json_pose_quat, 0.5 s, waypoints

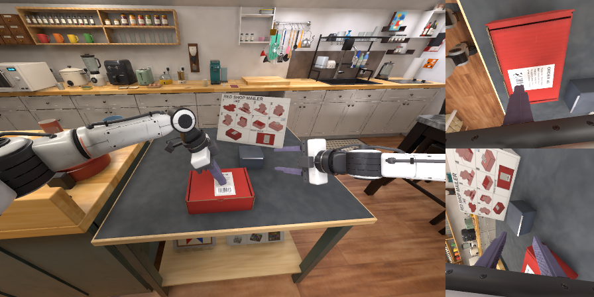R 607 -217 161, 74 40 -54, -57 -4 -82, 60. L 527 1 128, 3 -41 -91, 100 8 0, 0. Base. Head 0 34. Camera 159 -1 519, 82 0 -57, 0 -100 0
{"right": {"position": [0.607, -0.217, 0.161], "rotation": [0.438, -0.694, 0.537, -0.195], "gripper": 0.060}, "left": {"position": [0.527, 0.001, 0.128], "rotation": [0.153, 0.664, 0.718, -0.141], "gripper": 0.000}, "base": [0.000, 0.000, 0.000], "head": [-0.001, 0.601]}

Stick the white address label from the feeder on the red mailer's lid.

{"left": {"position": [0.531, 0.111, 0.179], "rotation": [0.154, 0.665, 0.717, -0.140], "gripper": 0.062}}
